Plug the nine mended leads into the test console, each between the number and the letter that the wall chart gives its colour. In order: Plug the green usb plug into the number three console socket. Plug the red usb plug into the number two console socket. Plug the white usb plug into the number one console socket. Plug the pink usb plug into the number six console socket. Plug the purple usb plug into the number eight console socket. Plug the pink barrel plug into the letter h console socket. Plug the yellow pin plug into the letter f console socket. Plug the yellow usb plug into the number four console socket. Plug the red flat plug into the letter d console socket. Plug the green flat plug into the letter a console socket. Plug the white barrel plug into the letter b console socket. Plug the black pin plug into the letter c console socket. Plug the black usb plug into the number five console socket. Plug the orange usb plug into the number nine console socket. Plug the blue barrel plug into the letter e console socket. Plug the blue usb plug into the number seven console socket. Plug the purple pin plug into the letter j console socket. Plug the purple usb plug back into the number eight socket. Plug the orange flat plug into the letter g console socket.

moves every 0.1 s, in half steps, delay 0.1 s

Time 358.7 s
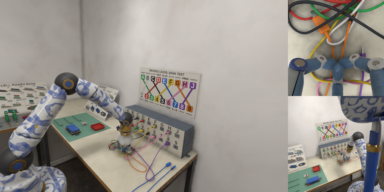C513 R480635452498596528599498513001t500492635i511508636m505501627e422527406

hold
hold
R503500503506500493500
R504500505511500485500
R503504503508500488500
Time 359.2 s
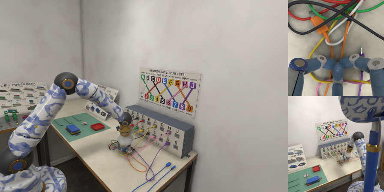C513 R481635453503595532599493513001t500492635i511508636m505501627e422525404

R501508502
R502508499
R506504493t500511492
R514504491e504504505
R518504491
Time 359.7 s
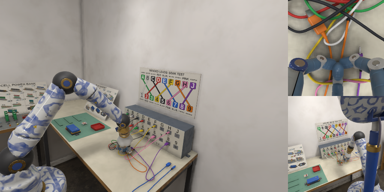C513 R482636452505594533599491512001t500492635i511508636m505501626e422526404

R519504495
R519504495
R516504498
R515504499
R511504500
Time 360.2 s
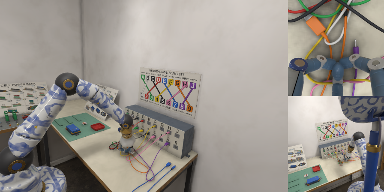C513 R486636452504594533599491513001t500492635i511508636m505501626e424527405

hold
hold
hold
R493488498501504502500
R485472495500506504500
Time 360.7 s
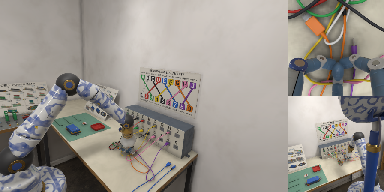C513 R486635451504594533599491511001t500492635i511508636m505501626e424527404

R479454491498512511500
R481446484496520517500
R489450476496526518500
R495460470498528518500
R502472465499530515500
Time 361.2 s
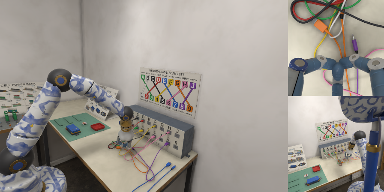C513 R482623446498595531600504493001t500492635i511508636m505501626e418522401

R508482463499532513500m500496500
R511490462500534511500t500507495i492493493m496499503
R512494459501534508500t500506496i493494494m494500504
R518498457501534508500
R523502459500534506500i493494494
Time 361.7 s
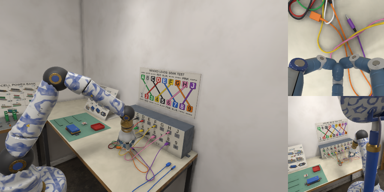C513 R485620436499595532592514462001t500492635i511509636m504501626e417521397

R531510463501534504500
R535514463503532503500
R535516468503526501500
R530514476502520499500
R520510486500516500500
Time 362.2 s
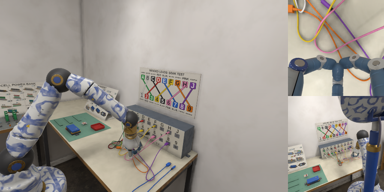C513 R493623427505594534578517440001t500492635i511509636m504501626e421522397

R514508491500510500500
hold
hold
hold
R529510510499500498500
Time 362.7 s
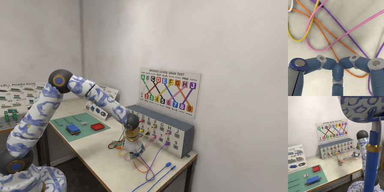C513 R495624426507594533576517437001t500492635i511509636m504501626e422523397

R554522518499500496500
R547534519
R527536516
R512534510
R507528506
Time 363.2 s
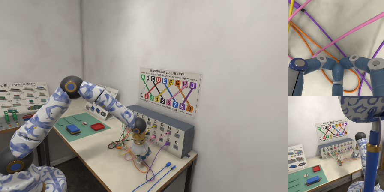C513 R505632430508594533576516437001t500492635i511509636m504501626e431530402

R503520501
R500514500m497498504
R500510500t500509494i490492492m499497502
Rt500511492i487490489m502495500
R502502493
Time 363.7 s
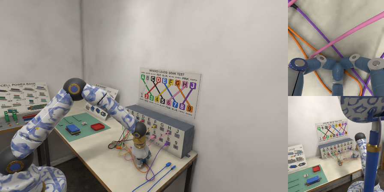C513 R505636430508594533576515437001t500492635i511508636m504501626e433531403

R503502486
R506502470
R505502456
R498502448
R492502445
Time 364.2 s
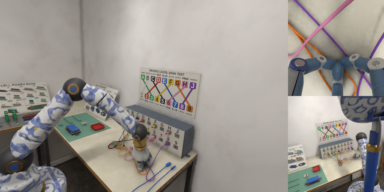C513 R506636422508594533576516437002t500492635i511508636m505501626e434530399

R487502447
R486502452
R491502469
R495502487
hold
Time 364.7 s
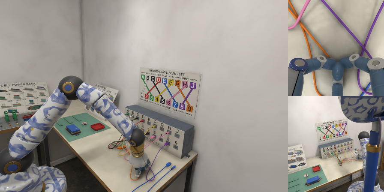C513 R503636413509594533576516437002t500492635i511508636m505501626e433528395

hold
hold
hold
hold
hold
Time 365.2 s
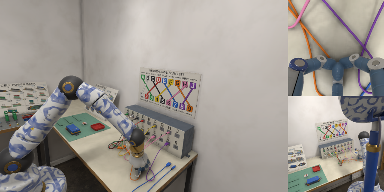C513 R503636413508594533576515437002t500492635i511508636m505501626e433528395

hold
hold
hold
hold
hold
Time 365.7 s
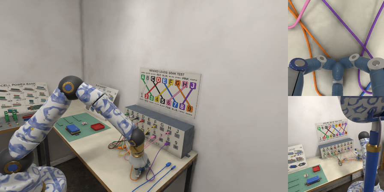C513 R503636413508594533576515437002t500492635i511508636m505501626e433528395

hold
hold
hold
hold
hold
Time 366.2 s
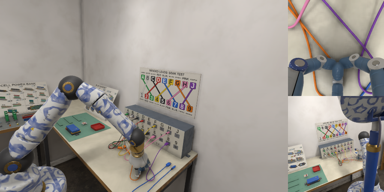C513 R503636413508594533576515437002t500492635i511508636m505501626e433528395

hold
hold
hold
hold
hold
hold
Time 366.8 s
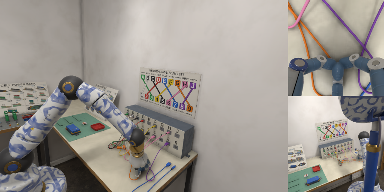C513 R503636413508594533576515437002t500492635i511508636m505501626e433528395

hold
R499502496
R500502487e501502502
R498502477e501500497
R495502470e501498491
R494502466
R494502468
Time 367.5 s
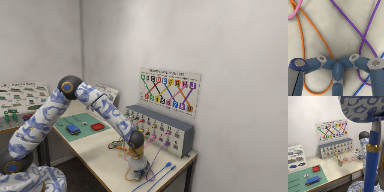C513 R502636407508594533576516437002t500492635i511508636m505501626e433528393

R493502470
R495502481
hold
hold
hold
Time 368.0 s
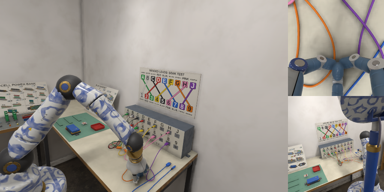C513 R501636404508594533576516437002t500492635i511508636m505501626e432527392

hold
R495502487
R490502474
R483502461
R476502453
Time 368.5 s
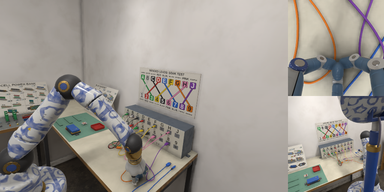C513 R500636399509594533576515437002t500492635i511508636m505501626e432526390

R469502445
R466502442
R463504447
R464502456
R475500469m501496500
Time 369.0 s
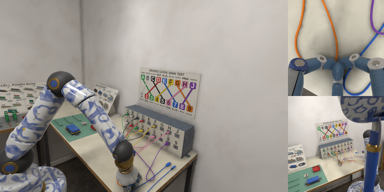C513 R491636386509594533576515437002t500492635i511508636m505501626e428523383

R487496481
R493486494
R496474500
R496480501
hold
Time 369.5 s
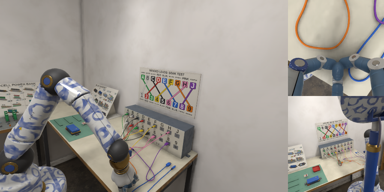C513 R489632384509594533576515437002t500492635i511508636m505501626e424521382

R501500502m500497500
Rt500507495i492494493m495499504
Rt500506496i493495495m494500505
Ri493494494
R501490502t500505496i494495495m494501505
R501470508t500499496i499497495m488504505
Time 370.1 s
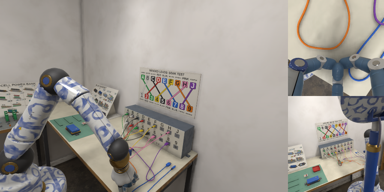C513 R489632384508594533576516437001t500492636i511509636m504501627e424520382

R496452525500494500500t500492497i503500496m482507506
R491440544498484501500t500490498i505501497m481508507
R486440565496468500500t500493499
R480448584496452500500i503501500
R478456596494444500500m497501500
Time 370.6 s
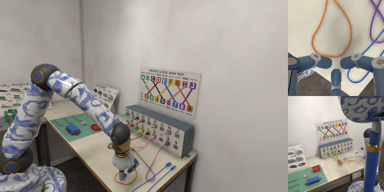C513 R486618395503595532586514450019t500482633i515509633m486508633e415517383

R476462601493440498500
R476472603493436498500
R480482606495436498500
R485492608497436497500
R487500609497436497500
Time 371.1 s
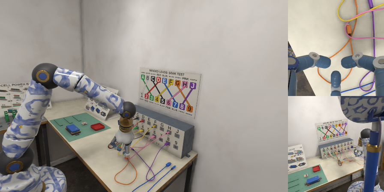C513 R480611423489597523599510504021t500482633i516509633m484509633e415518391

R490510610497436497500
R492518610497438497500
R496518598499446498500
R497516578501458497500
R497512555501470497500
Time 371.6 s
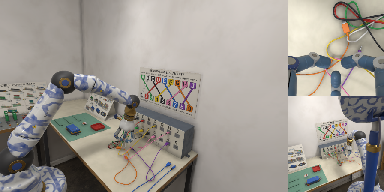C513 R478614450481598511582510556021t500482633i516509633m484509633e424527406

R498508535501480497500
R499504522501488497500
hold
hold
hold
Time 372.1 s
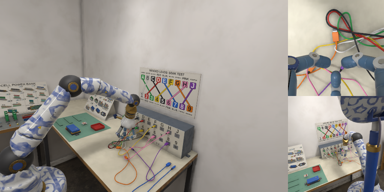C513 R478616457481598509574508567021t500482633i516509633m484509633e425529409

hold
Rm507496502
Rm508496501
Rm513493490
Rm513493490
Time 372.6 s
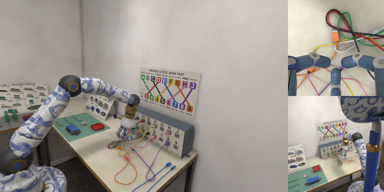C513 R478615457481598509574508566015t500481633i516509633m492505632e425529408

Rm512493489
Rm510494488
Rm510494488
Rm509495487
Rm508496487
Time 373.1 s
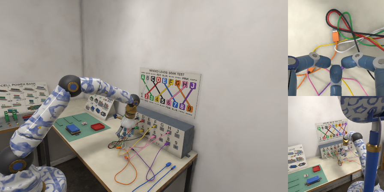C513 R478615457481598509574508566015t500482633i516509633m508495614e425529408

Rm507496486
Rm506496487
Rm505497490
R500502500t500501500i499499500m494503511
R496510501501496502500t500497500i503502500m468519531
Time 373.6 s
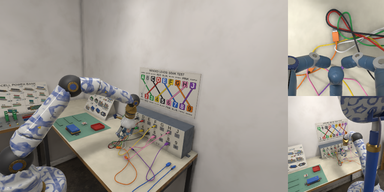C513 R478616457482598509574508566020t500482633i516509633m516491599e425529408

R491522503500494504500m466520533
R482536504498492507500
R479546506498490507500m486508508
R481544505500490506500t500499500
R485536506500490506500m498501501
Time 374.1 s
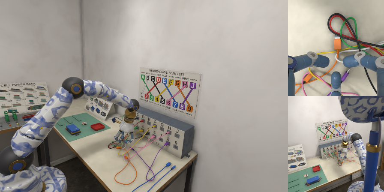C513 R474625458476597507568512572027t500478633i519511633m482511632e427532411

R489524504e503510514
R493514503501496502500
R496506500
R499502498
hold
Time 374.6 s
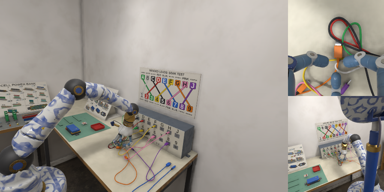C513 R472629458473596506565513574028t500478633i519511633m481511633e428534413

hold
Rm507496502
Rm510494497
Rm513493491
Rm512493490
R500500500m511493489
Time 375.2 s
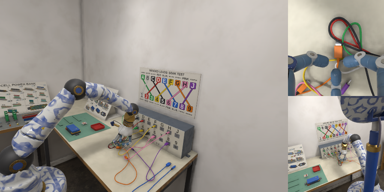C513 R472629458473596506565513574018t500478633i519511633m494504626e428534413

Rm510494489
Rm510494488
Rm509495488
Rm508496488
Rm507496489
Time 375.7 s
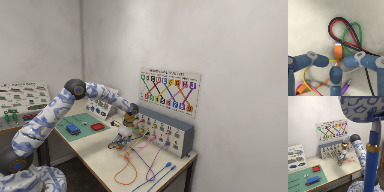C513 R472629458473596506565513574019t500478633i519511633m508496610e428534413

Rm507496490
Rm506496492
R500502500m506496492
R501512502
R501522504
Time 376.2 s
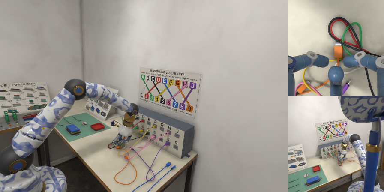C513 R472630459473596506565513574026t500478633i519511633m517490597e428534413

R500526504500502500500
R497524503m500500499
R496522501
R500518500
R499510498
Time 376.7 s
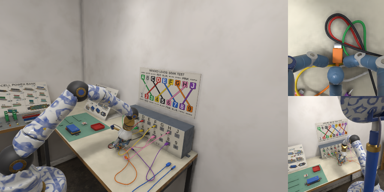C513 R471636459473596506566514574027t500478633i519511633m518490595e430536415

R498504494
R497502493
R497504493
R497504493
R498504494
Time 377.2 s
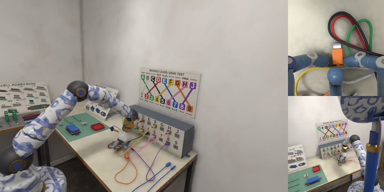C513 R471637458473596506566513574027t500478632i519511633m518490595e430536414

hold
hold
hold
R496502501500494500500
R494500502500490500500
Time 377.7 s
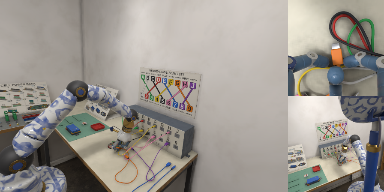C513 R471637457474596506565513575027t500479632i519511632m518490595e430536414

R493500503498488501500
R494500502498488501500
hold
hold
hold
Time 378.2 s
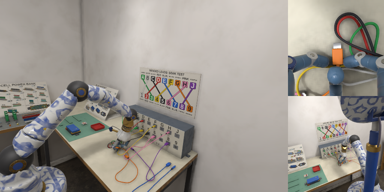C513 R470637458473596503559514579027t500478632i519511632m518490595e430536415

Rt500506500i495496500m481511529
Rt500507500i494496500m471517533
Rt500507500i494495500m471517531
Rt500504500i495497500m478513517
R500504500i496496499m481511513
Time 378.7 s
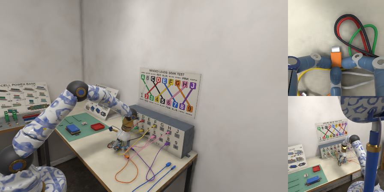C513 R469637458473596503559514579008t500484633i514511634m497501623e429536415

Ri497495498m480512513
Ri498494498m478513514
Rm477514514
R504508499501500502500t500502498i499493497m475515515
Rm474516514
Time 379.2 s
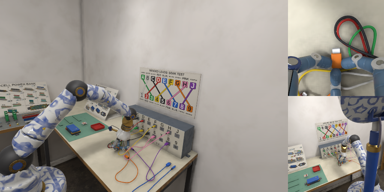C513 R469636458473596504559513579012t500484634i514510634m492504626e429535414

Rt500502497i498493496m474516515
Rt500503497m494504507
Rm504498499
hold
Rm502499501
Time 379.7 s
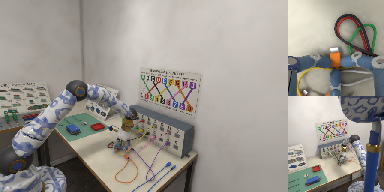C513 R470636458474596504560513579014t500482633i517507634m492504626e429536414

Rm499501503
Rt500503498m498501504
hold
hold
hold
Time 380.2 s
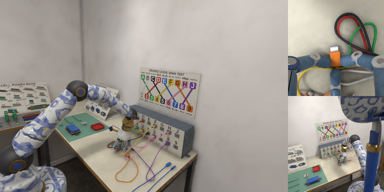C513 R470636458474596504559513579013t500482633i517507634m492504626e429536414

hold
R494504502
R494500502
R496494501
R498490501
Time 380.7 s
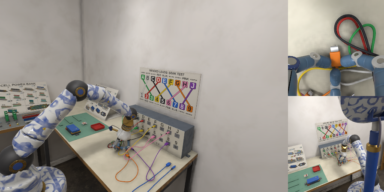C513 R470635458473596504559513579014t500482633i516507634m492504628e429535414

R498492501m500500501
Rm501500500
Rm502499500
hold
R499498498m502499500
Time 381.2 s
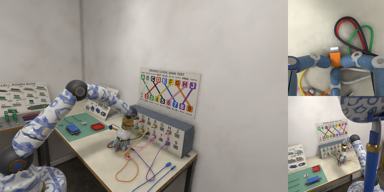C513 R469634458473596504559514579013t500482633i516508634m493503629e429535414

R499488498m502499500
R497474497501502502500
R496458495501506504500
R494448496500512506500
R494440496502518510500
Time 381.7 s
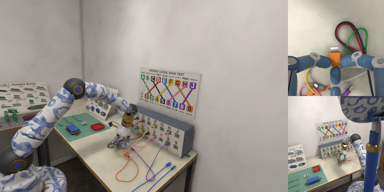C513 R468626457471595506563515577012t500482633i516508634m494503629e427532411

R495436493502524512500
R495434493503530514500
R495438493505532513500
R497446493504530511500
R498460494503522507500
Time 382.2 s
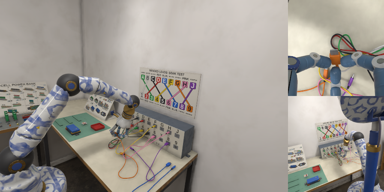C513 R467610456464592518579520558012t500482633i516508634m494503629e424527404

R497478499502512506500
hold
hold
hold
hold
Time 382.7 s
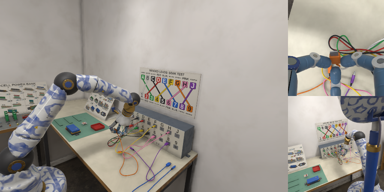C513 R467607456463591520581521554012t500482633i516508634m494503629e423526403

hold
hold
hold
hold
hold
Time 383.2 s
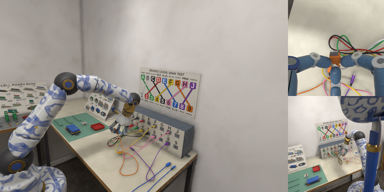C513 R467607456463590520581521554012t500482633i516508634m494503629e423526403

hold
hold
hold
hold
hold
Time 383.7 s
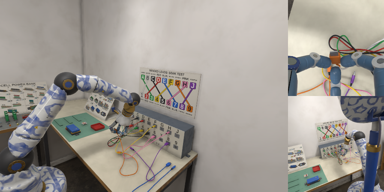C513 R467607456463590520581521554012t500482633i516508634m494503629e423526403

hold
hold
hold
hold
hold
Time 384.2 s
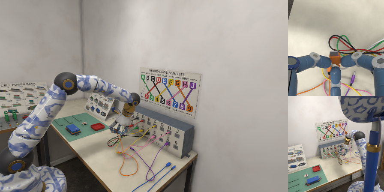C513 R467607456463590520581521554012t500482633i516508634m494503629e423526403

hold
hold
hold
hold
hold
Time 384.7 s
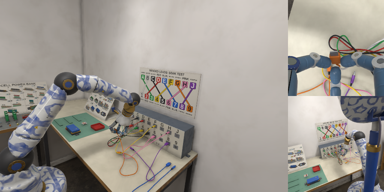C513 R467607456463590520581521554012t500482633i516508634m494503629e423526403

hold
hold
hold
R499490496500512500500
R497480493500526500500
